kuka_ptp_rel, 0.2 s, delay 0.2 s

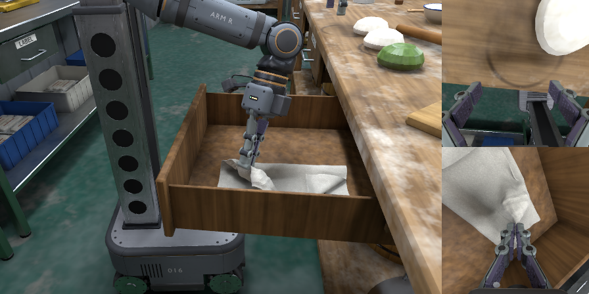R joints -23 14 92 -5 -86 46, 213 -366 700, -27 -33 -90, -59 -68 43, 2. L joints 22 0 78 0 -99 0, 532 216 855, 0 0 -100, 0 -100 0, 106. Torso joints 805. Camera 164 -908 1079, 0 84 -54, 100 -1 -3

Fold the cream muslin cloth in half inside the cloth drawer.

R: PTP_REL {A1 0.65, A2 -1.00, A3 -0.48, A4 -1.92, A5 -0.96, A6 -0.27}
R: GRIP(0.3)
L: PTP_REL {A1 -0.04, A2 -0.01, A3 0.08, A4 -0.01, A5 -0.02, A6 0.00}
